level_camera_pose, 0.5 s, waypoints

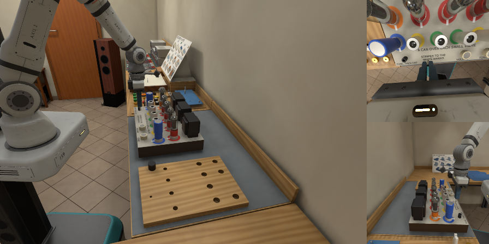R -196 398 898, 0 100 -1, 25 -1 -97, 5. Base. Camera 532, 1 48 88, 100 -3 0
R451599475500600499525499403005 B500500500

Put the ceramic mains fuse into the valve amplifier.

R447601493500600500524500403005 B500500499
